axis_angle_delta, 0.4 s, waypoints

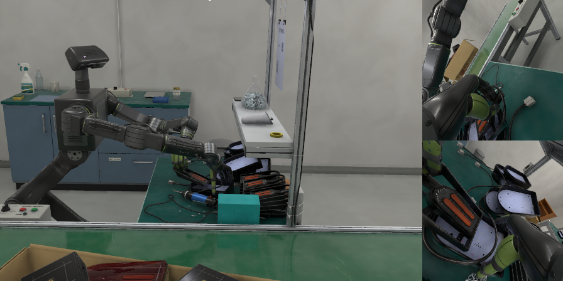R 656 -211 39, 12 -1 -99, 40 92 3, 96, tips 16 -14 122, 21 111 122, 4 109 125, -12 109 121, -28 100 105. L 478 -130 91, 12 -25 -96, 45 88 -17, 12, tips 16 -34 124, 21 -62 125, 4 -61 125, -12 -55 122, -28 -57 109. Camera 583 -1915 772, 2 96 -29, 100 -1 2

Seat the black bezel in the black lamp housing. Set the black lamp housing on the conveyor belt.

right position: 0.0 0.1 -0.3; rotation: 0.88 -0.48 0.00 0.7; gripper: 9.4; thumb: -0.3 3.9 0.2; index: -0.1 -3.1 0.6; middle: 0.0 -1.8 0.1; ring: 0.1 -1.2 0.3; little: 0.0 0.2 -0.1
left position: 1.2 -0.1 -0.9; rotation: 0.89 -0.38 -0.26 6.4; gripper: 0.0; thumb: 0.1 -1.7 -0.5; index: -0.1 1.2 -0.4; middle: 0.0 0.6 -0.3; ring: 0.0 0.0 0.0; little: 0.0 0.0 0.0
